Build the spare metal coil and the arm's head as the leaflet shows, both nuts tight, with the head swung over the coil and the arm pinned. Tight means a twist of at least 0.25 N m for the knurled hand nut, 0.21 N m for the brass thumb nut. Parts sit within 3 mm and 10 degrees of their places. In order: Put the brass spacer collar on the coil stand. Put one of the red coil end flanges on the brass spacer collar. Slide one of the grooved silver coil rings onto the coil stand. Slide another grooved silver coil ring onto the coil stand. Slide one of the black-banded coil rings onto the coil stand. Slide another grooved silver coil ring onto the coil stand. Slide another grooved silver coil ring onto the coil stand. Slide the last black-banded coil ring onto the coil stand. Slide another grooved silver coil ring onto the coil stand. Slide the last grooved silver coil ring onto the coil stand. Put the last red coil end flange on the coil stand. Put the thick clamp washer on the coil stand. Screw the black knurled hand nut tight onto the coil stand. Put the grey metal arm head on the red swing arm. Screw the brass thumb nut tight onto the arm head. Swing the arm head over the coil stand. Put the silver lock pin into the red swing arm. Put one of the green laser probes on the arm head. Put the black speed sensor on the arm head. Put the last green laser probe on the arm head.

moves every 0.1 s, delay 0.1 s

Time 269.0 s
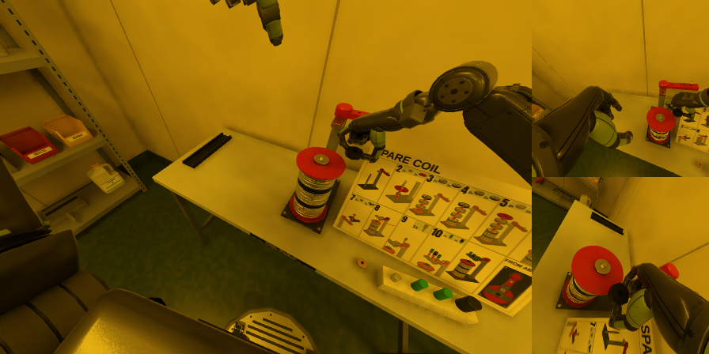C546 R554574347500600500437500578023t517521607i517572608m506545563r490543556l478542550e612552272 L502506319537592512513508401029t515484625i515423625m506457574r490459566l479461560e419497298 E517545

R467496516501498500500
R478497510
R490499505
R497499501
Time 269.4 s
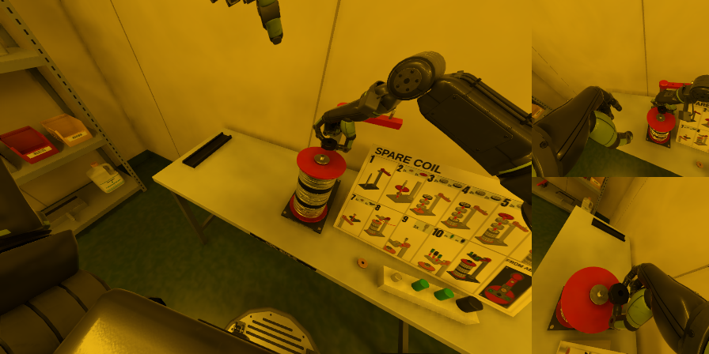C546 R544573353500600500436500577023t517521607i517572608m506545563r490543556l478542550e604550279 L502505319537592512513508401029t515484625i515423625m506457574r490459566l479461560e420497298 E517545

hold
hold
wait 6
R500499498
R501499497t499508498i501491497
